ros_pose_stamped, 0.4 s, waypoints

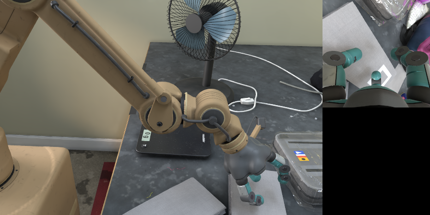R 4 -679 86, -7 -60 -80, -91 -29 30, 59, tips 0 -40 119, 35 20 120, -35 20 120. Camera -526 -478 583, 86 5 -51, 6 -100 1
pose: {position: {x: 0.0041, y: -0.6789, z: 0.0864}, orientation: {x: 0.790, y: -0.523, z: 0.143, w: 0.286}}
gripper: {position: 0.0592}
thumb: {thumb_x: 0.0000, thumb_y: -0.0398, thumb_z: 0.1194}
index: {index_x: 0.0347, index_y: 0.0200, index_z: 0.1197}
middle: {middle_x: -0.0347, middle_y: 0.0200, middle_z: 0.1197}

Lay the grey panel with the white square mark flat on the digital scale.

pose: {position: {x: 0.0042, y: -0.6793, z: 0.0555}, orientation: {x: 0.790, y: -0.523, z: 0.142, w: 0.285}}
gripper: {position: 0.0593}
thumb: {thumb_x: 0.0000, thumb_y: -0.0403, thumb_z: 0.1192}
index: {index_x: 0.0349, index_y: 0.0198, index_z: 0.1191}
middle: {middle_x: -0.0349, middle_y: 0.0198, middle_z: 0.1191}
